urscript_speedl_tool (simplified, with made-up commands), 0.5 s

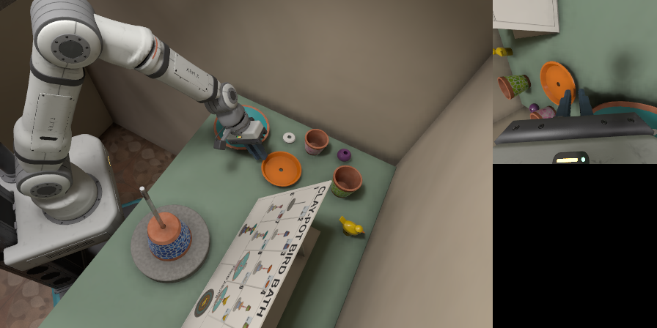R 69 821 510, 50 83 -23, -76 55 34, 14. Base. Camera 859, 3 86 50, 100 -3 0

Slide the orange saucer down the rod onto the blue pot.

speedl(in_tool([0.001, -0.001, 0.035, 0.00, 0.00, 0.00]), a=5)
rq_move(222)
set_base([0.000, 0.000, 0.000])
